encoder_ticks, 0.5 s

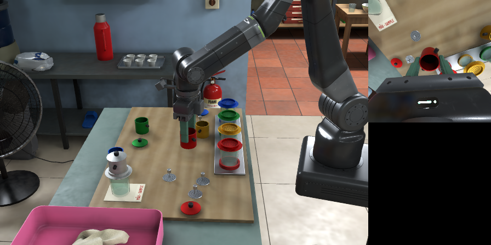R joints -32 32 88 0 60 35, 496 199 149, 0 0 -100, -4 -100 0, 49. Torso joints 485. Base. Camera 151 1195 748, 30 -83 -47, -95 -33 -2
1680,2413,3048,2048,2730,2442,49,485,0,0,2048

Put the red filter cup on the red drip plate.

1669,2278,3213,2047,2698,2701,39,485,0,0,2048
